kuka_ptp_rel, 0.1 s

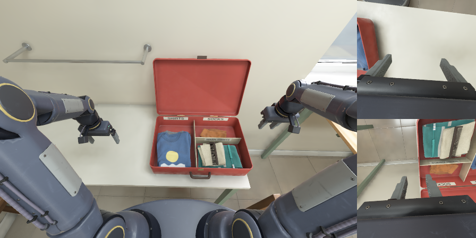R joints 0 13 -22 100 -13 51 -16, 442 -385 302, 18 -1 -98, 1 100 -1, 40. L joints -14 23 -37 107 -7 48 -16, 412 340 231, 0 0 -100, 1 100 0, 108. Torso joints 592. Base. Head 0 50. Camera 50 0 821, 64 0 -77, 0 -100 0

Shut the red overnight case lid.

R: PTP_REL {A1 -1.67, A2 -0.62, A3 0.65, A4 0.20, A5 -0.68, A6 -0.99, A7 2.35}
R: GRIP(44.2)
